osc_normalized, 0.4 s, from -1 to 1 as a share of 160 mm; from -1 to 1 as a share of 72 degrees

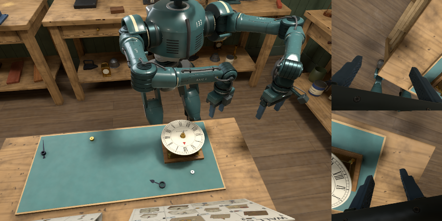R 409 28 947, -1 1 -100, -25 97 1, 49. L 521 194 991, 0 0 -100, 9 -100 0, 90. Base. Camera 916 -423 1632, -63 27 -73, 38 93 1

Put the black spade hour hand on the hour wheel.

[0.254, -0.507, 0.004, -0.001, 0.001, 0.103, 0.24, -0.002, 0.008, 0.008, 0.001, -0.004, 0.000, -0.64, 0.000, 0.000, 0.000]
